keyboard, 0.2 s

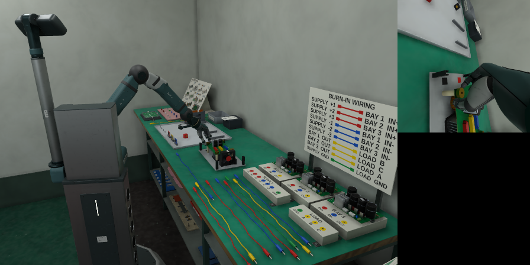R 34 650 1676, 33 92 -21, 54 0 84, 19, tips 14 23 124, 15 71 125, 6 43 74. Base. Camera 1527, -1 33 94, 100 3 0

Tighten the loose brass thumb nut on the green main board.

-
